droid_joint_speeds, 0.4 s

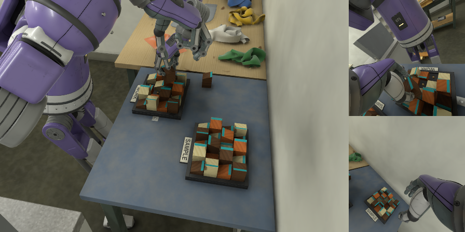R joints 152 86 -97 132 -87 93 -134, 335 -300 410, 1 0 -100, 100 0 1, 51, tips 15 14 124, 24 80 126, 6 80 125, -10 40 66. L joints 98 30 -100 104 -61 74 95, 314 24 136, 1 1 -100, 88 48 2, 33, tips 15 -22 124, 24 -70 125, 7 -70 125, -10 -43 56. Torso joints 514. Base. Camera 298 -804 730, 3 70 -71, 100 -5 -1

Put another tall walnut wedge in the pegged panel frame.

[0.00, 0.00, 0.00, 0.00, 0.00, 0.00, 0.00, 0.47, 0.000, 0.000, 0.000, 0.000, 0.000, 0.000, 0.000, 0.000, 0.000, 0.000, 0.000, 0.000, 0.14, 0.55, -0.27, 0.85, -0.70, -1.05, 1.74, 0.81, 0.000, 0.000, 0.000, 0.000, 0.000, 0.000, 0.000, 0.000, 0.000, 0.000, 0.000, 0.000, 0.000, 0.000, 0.000, 0.000]
